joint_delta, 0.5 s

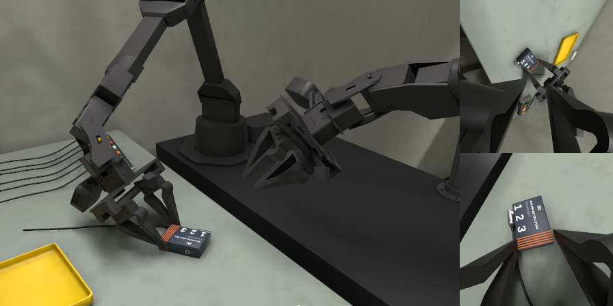R joints 27 25 100 40 68 63, 366 -176 870, -36 49 -80, 82 56 -3, 48. L joints 80 24 86 -53 41 5, 265 -80 980, 61 -48 -63, 68 -8 73, 28. Camera 609 343 1257, -53 -75 -40, -82 58 0

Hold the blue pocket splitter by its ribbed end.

R500506499500500500500 L500500500500500500501
